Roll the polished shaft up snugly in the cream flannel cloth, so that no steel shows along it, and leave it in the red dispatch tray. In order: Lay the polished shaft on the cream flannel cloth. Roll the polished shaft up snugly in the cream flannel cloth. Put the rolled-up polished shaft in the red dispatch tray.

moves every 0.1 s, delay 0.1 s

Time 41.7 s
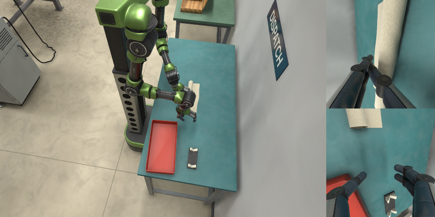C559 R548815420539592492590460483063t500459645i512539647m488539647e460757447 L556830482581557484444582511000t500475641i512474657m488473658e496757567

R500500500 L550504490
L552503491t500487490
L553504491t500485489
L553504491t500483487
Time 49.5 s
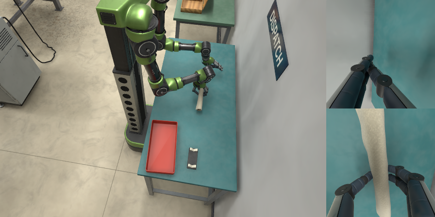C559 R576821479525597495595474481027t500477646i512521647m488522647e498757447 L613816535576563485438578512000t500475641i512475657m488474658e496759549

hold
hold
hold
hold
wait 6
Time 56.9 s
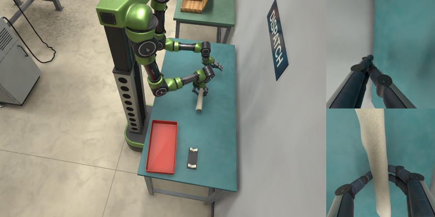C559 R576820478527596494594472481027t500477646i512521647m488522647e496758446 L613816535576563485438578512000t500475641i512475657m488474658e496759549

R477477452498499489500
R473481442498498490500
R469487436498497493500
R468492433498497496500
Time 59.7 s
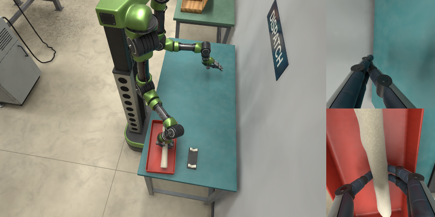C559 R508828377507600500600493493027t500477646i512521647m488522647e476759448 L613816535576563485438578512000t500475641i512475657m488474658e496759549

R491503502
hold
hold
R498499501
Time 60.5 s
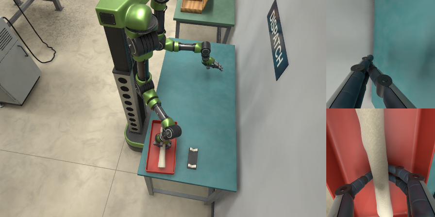C559 R505831378506600499600494493027t500478645i512521647m488522647e475759450 L613816535576563485438578512000t500475641i512475657m488474658e496759549

hold
R499501501
Rt500519493i500486495m500485495
Rt500498499i500505499m500504499
Rt500480500i500521500m500518500
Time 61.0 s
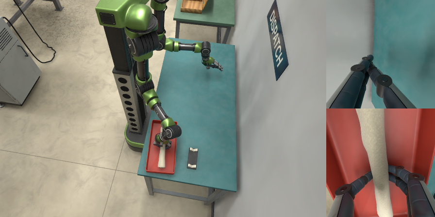C559 R505831378506600499600494492027t500478645i512521647m488522647e475759450 L613816535576563485438578512000t500475641i512475657m488474658e496759549

R499499500t500475500i500524500m500524499
Rt500477500i500521500m500522500
Rt500484499i500510499m500512499
Rt500490499m500504500
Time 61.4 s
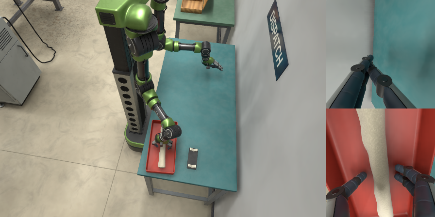C559 R505831378506600499600494492068t500457646i512542647m488542647e475759450 L613816535576563485438578512000t500475641i512475657m488474658e496759549

Rt500497500
Rt500502500
Rt500505501
hold
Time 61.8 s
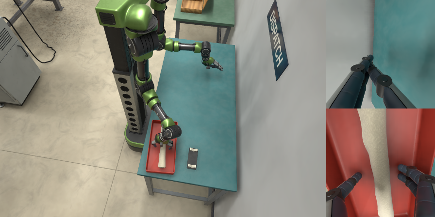C559 R505831378506600500600494492079t500449645i512546646m488546647e475759449 L613816535576563485438578512000t500475641i512475657m488474658e496759549

hold
Rt500502500
hold
R499496500
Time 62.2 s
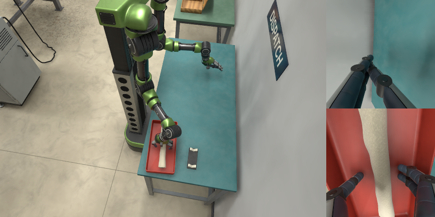C559 R505831378506600499600494492076t500453646i512546646m488546647e475759449 L613816535576563485438578512000t500475641i512475657m488474658e496759549

R499491500500500498500
R499481501500500496500
R499472501499500494500
R501465501499500492500
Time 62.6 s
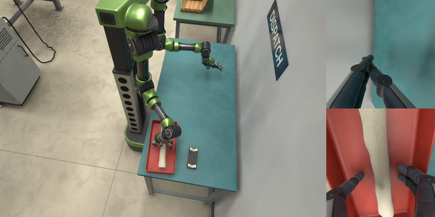C559 R505829378507600499599493492075t500454645i512546646m488546647e475758450 L613816535576563485438578512000t500475641i512475657m488474658e496759549

R503460500499500490500
R507458500499500489500
R510458500499500488500
R510464499499500490500
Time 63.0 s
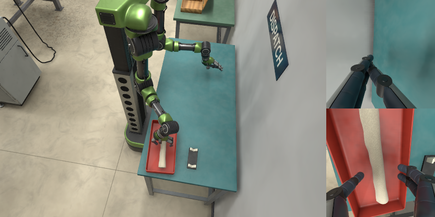C559 R506818378516599498598483492075t500454645i512546646m488546647e474758454 L613816535576563485438578512000t500475641i512475657m488474658e496759549

R508473499500500492500
R505483500500500494500
hold
hold
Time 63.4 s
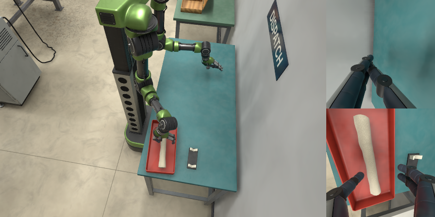C559 R509808378526597498596474493075t500454645i512546646m488546647e474758454 L613816535576563485438578512000t500475641i512475657m488474658e496759549

hold
R499499500
hold
hold
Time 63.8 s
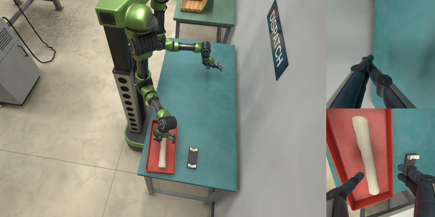C559 R510807378527596498596473493075t500454645i512546646m488546647e474758455 L613816535576563485438578512000t500475641i512475657m488474658e496759549

hold
hold
hold
hold
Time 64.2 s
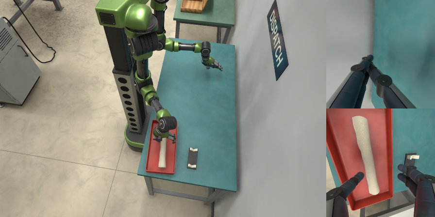C559 R510807378527596498596473493075t500454645i512546646m488546647e474758455 L613816535576563485438578512000t500475641i512475657m488474658e496759549

hold
hold
hold
hold
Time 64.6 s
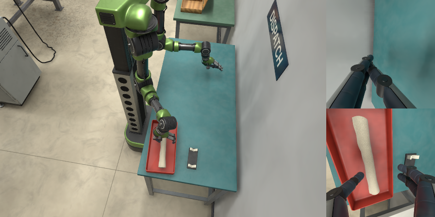C559 R510807378527596498596473493075t500454645i512546646m488546647e474758455 L613816535576563485438578512000t500475641i512475657m488474658e496759549

done
